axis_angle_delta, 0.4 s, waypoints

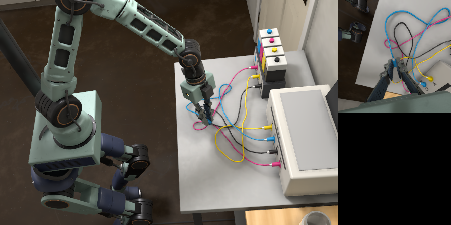R 484 0 888, 12 -18 -98, 79 62 -1, 11. Camera 413 -670 1902, -5 58 -82, 99 -9 -12

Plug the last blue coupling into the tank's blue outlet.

position: 8.0 12.5 -0.1; rotation: 0.04 -0.01 1.00 17.9; gripper: 0.0
